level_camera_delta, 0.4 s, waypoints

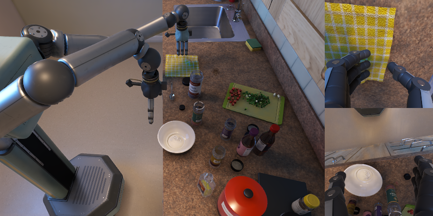R -52 665 550, 0 100 0, 8 0 100, 126, tips 0 -75 145, 23 74 147, 0 74 147, -23 74 147. L 105 767 1059, 7 100 1, 5 -1 100, 33, tips 0 26 145, 23 -25 147, 0 -24 147, -23 -25 147. Camera 828, -2 78 63, 100 2 0

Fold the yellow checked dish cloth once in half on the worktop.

R500500500500500500500 L510540510498500500501t500500500i500500500m500500500r500500500
